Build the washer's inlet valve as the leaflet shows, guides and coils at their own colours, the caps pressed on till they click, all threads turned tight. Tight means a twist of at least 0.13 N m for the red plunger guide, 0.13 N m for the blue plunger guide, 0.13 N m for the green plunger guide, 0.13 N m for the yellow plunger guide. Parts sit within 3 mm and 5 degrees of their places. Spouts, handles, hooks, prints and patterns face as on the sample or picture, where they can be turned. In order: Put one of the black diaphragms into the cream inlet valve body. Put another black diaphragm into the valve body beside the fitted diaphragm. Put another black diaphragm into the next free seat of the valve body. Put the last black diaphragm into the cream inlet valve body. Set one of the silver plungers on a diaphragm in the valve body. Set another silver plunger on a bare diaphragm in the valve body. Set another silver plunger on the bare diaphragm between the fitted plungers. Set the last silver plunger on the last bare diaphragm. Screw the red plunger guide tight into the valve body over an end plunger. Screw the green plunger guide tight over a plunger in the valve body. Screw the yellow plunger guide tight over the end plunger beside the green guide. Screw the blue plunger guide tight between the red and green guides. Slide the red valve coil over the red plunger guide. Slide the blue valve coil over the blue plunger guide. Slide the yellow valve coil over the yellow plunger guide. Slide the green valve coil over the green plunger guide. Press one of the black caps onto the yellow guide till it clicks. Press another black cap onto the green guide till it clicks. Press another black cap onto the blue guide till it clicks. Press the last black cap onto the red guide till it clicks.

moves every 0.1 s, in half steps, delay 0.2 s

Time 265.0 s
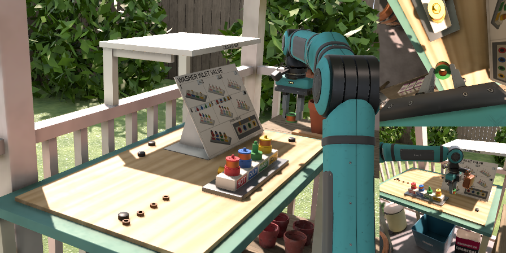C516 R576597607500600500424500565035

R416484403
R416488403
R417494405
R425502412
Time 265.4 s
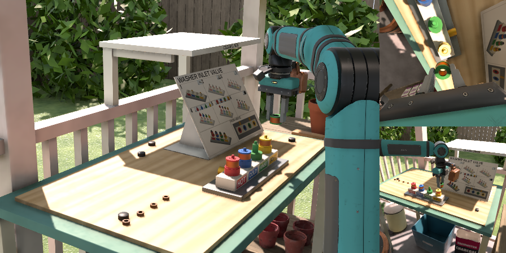C516 R560595589500600500424500565035

R447516437
R471528464
R489524487
hold
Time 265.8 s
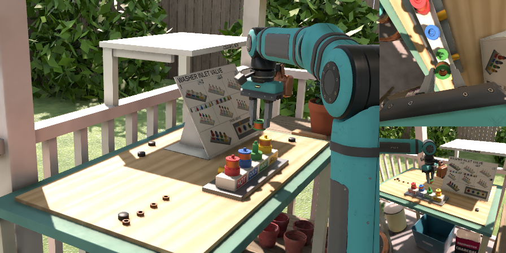C516 R548596575500600501424500565035

hold
hold
hold
hold
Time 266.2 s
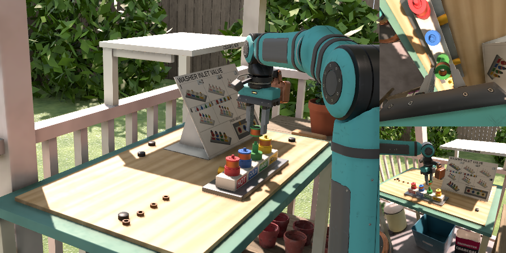C516 R547599574500600500424500565035

hold
R498512498
R498526498
R498532498
R500526498
R500520498
R500520498
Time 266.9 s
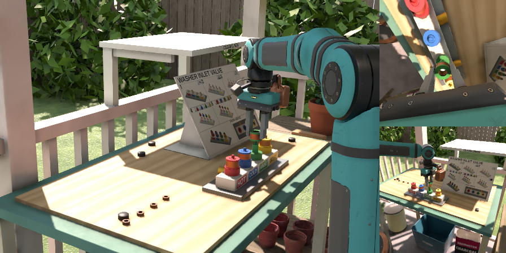C516 R547604574500600500424500565035

R500522498
R500526498
R500524498
R498520498
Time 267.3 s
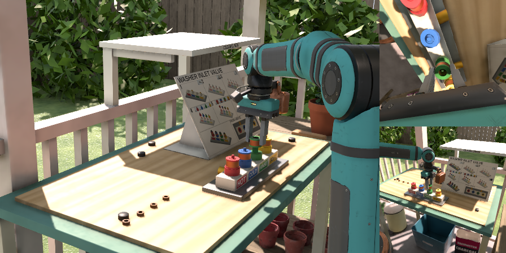C516 R547608574500600500424500565035

R498510496
hold
hold
R500498498
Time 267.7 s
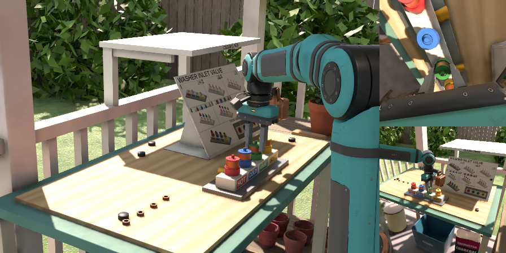C516 R547612574500600500424500565035

hold
hold
hold
R500498498500500500513
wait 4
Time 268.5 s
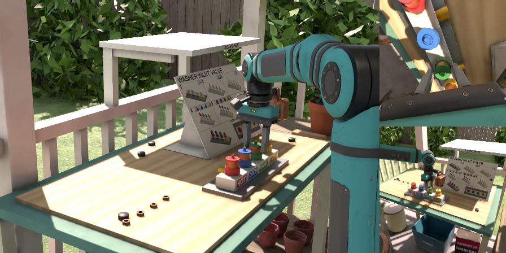C516 R547612574500600500424500565048

hold
R498478498
R494458500
R472446502504502494500
R445448506511502491494
R413468511517492485500
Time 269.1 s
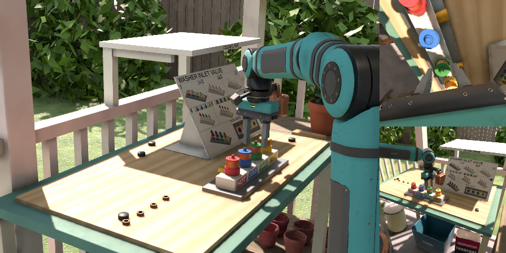C516 R545606574501600501424500565048

R395490513521478484500
R384510515525462484500
R382518515527450484500
R382524517529440488500
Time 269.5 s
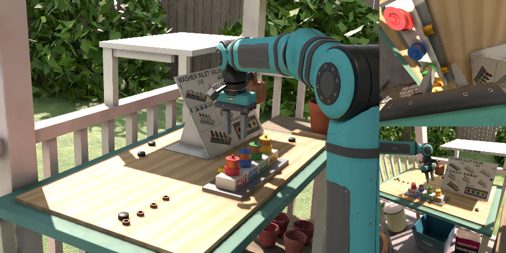C516 R527604577510599514417501556042

R380528520531434490500
R381530530533436495500
R382530539532440497500
R387526551530450498500
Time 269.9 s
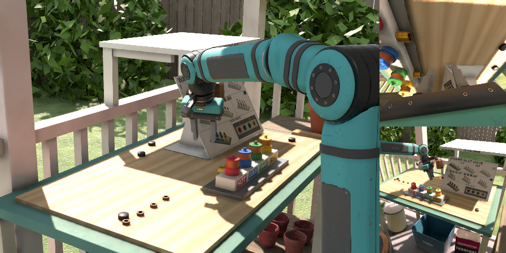C516 R505609582507593536402500519042

R392524563528462500500
R405518579526482502500
R418514592524500502500
R435508603522520502500
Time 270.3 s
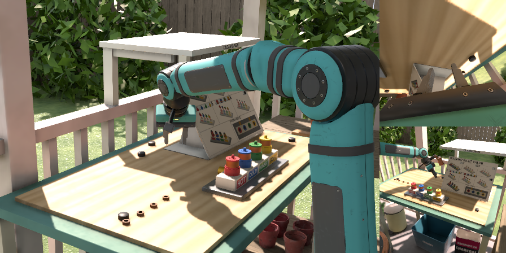C516 R487613591498586551400501495042

R447506610518536501500
R457502613514548499500
R467500614512556499500
R475500608510558497500
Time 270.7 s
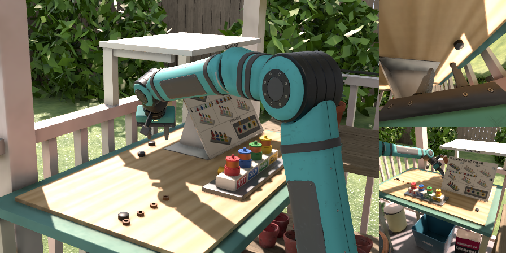C516 R473615613509579561401500514042

R482502597510556497500
R490508567506542496500
R497514538504526498500
R503510514
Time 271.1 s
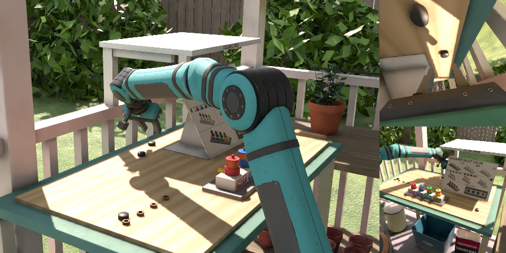C516 R469616630529575559410500544042

hold
hold
hold
hold
hold
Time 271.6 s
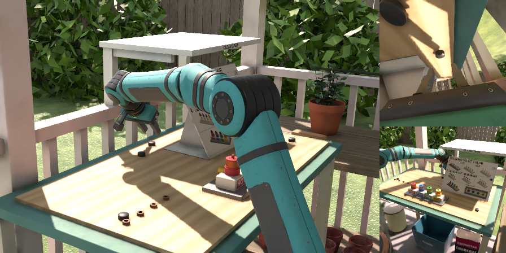C516 R469618633534574558414500550042

R504498500
hold
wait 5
R502516500
R504536500
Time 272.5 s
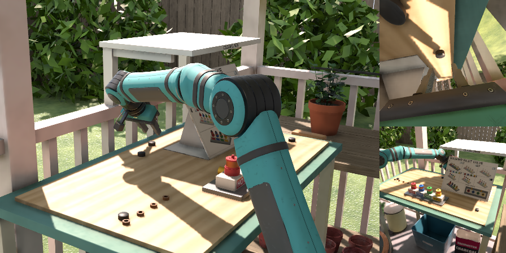C516 R469618634534574558414500550042

R504548502
R502542500
R500524498
R500510498
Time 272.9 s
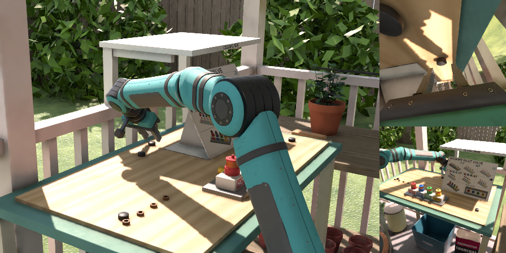C516 R470625634534574558414500550042

hold
hold
R502498498500500500478
hold
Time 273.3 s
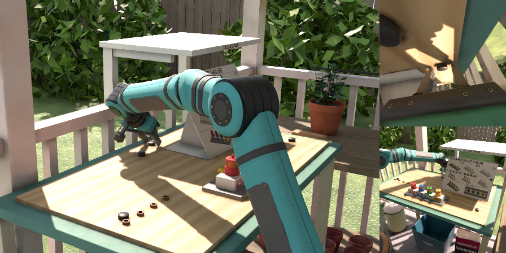C516 R469627634534574558414500550042

hold
R500498498500500500493
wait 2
R502482498
R503466492500496502500
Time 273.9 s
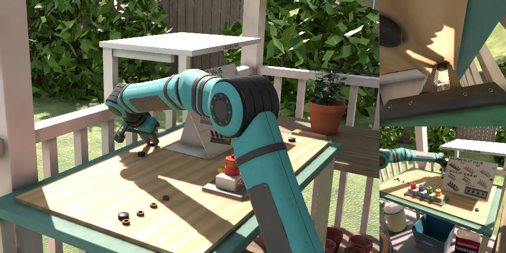C516 R469627634534574558414501550024

R509456467500478502500
R515458439502458500500
R523460412502442500500
R528468398500434502500
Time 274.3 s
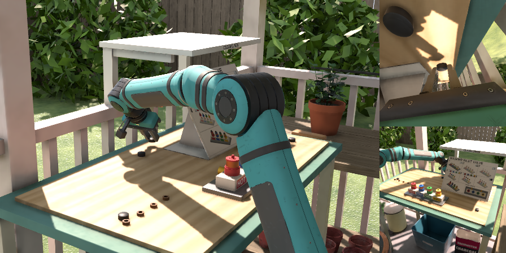C516 R470622631529575560410500543024

R539474393500432502500
R547476393500434502500
R562474401500444502500
R577474412498454500500
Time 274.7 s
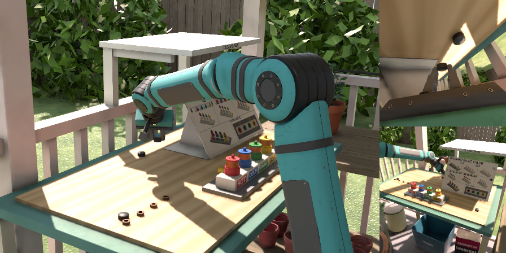C516 R476617612502574567400500503024

R594472431498472500500
R605470448
R615468465500504500500
R620468478500516500500
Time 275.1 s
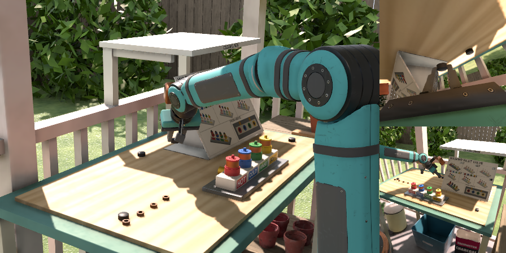C516 R491612597484574565403500476024

R625468488500528500500
R627468492498536498500
R629466494500544498500
R629464494500550498500
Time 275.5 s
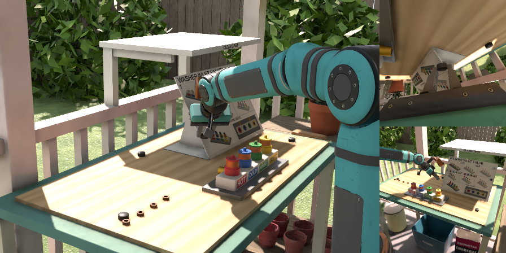C516 R513607593491574567401499487024

R631466493500556498500
R629466492500560498500
R623470492500560498500
R611476491500554498500
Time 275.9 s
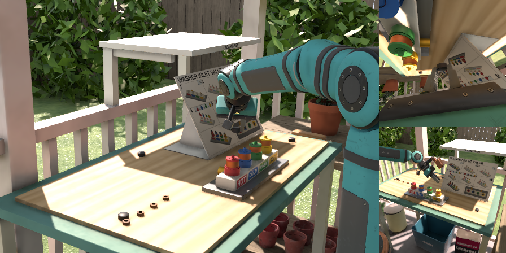C516 R540600592515575565403499524024

R579492492500540498500
R546504496500526498500
R520508498
hold
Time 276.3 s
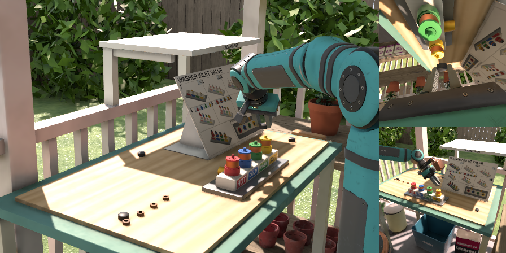C516 R556598590532575558413499549024

R500498498
hold
hold
hold
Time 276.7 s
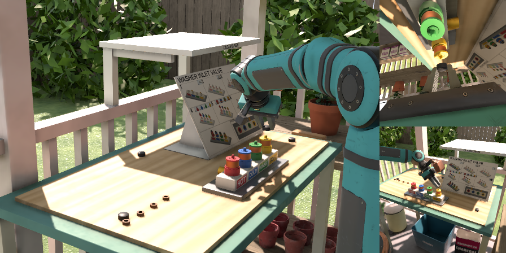C516 R557599590534575558414500551024

hold
hold
R498496498
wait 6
R500512498
R502526498
R502530498
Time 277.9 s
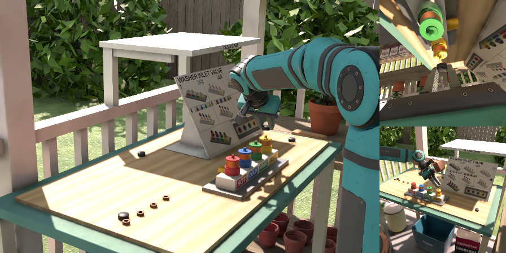C516 R557600590534574558414500551024

R500522498
R498514498
R498514498
R500516498
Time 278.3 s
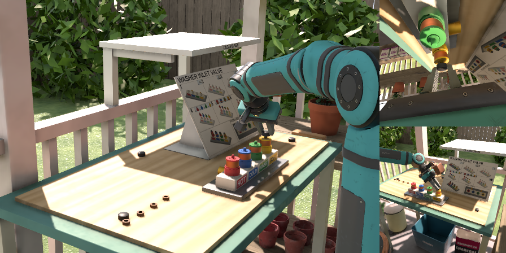C516 R557604591534574558414500551024

hold
hold
R500504498
R500496500
R500494500
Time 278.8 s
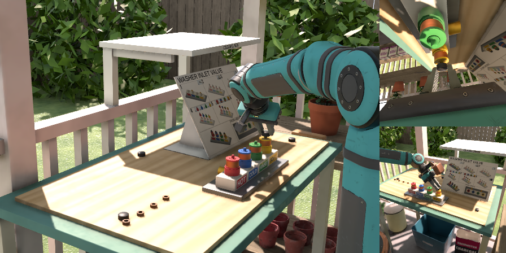C516 R557604590534573559414499550024

R502494500
R502498498
R500506498
R500512498
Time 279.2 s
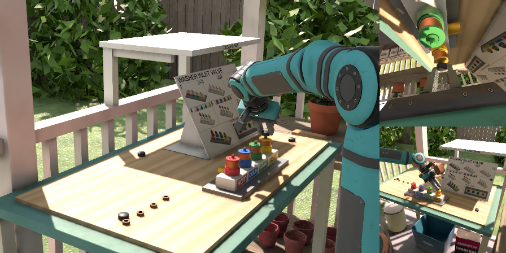C516 R557603591534575558414500550024

R500512498
hold
hold
R500502498
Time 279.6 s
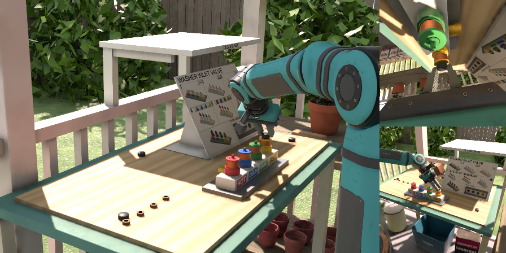C516 R557605591534574558414500551024

hold
hold
R500502498500500500512
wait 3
R500498496496500502500
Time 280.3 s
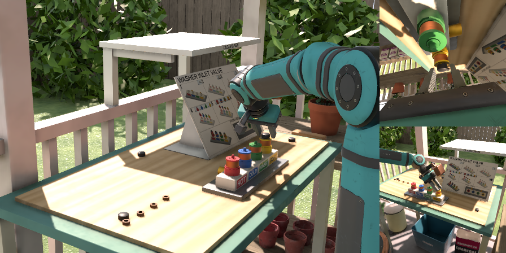C516 R557606591534574558414500551036

R498498496487500507500
R500500498475500514500
R500502498462500521500
R500502496454500526500
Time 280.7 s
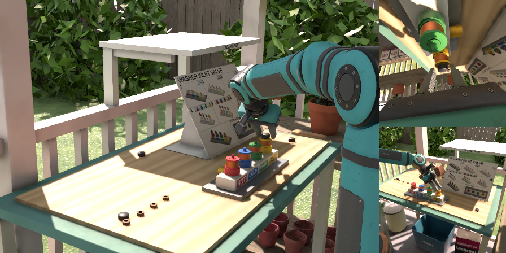C516 R557606591533577556414500551036

R496502494449500530500
R496500494447500532500
R496498494449500530500
R496496494456500525500
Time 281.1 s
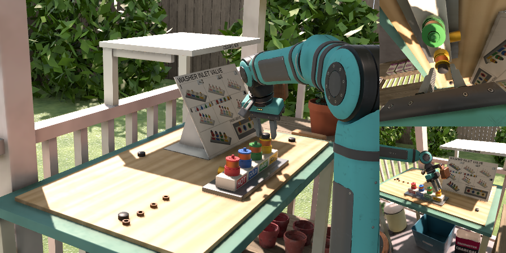C516 R557607590517594528414500551036

R498496494466500519500
R498496494479500512484
hold
R498494496
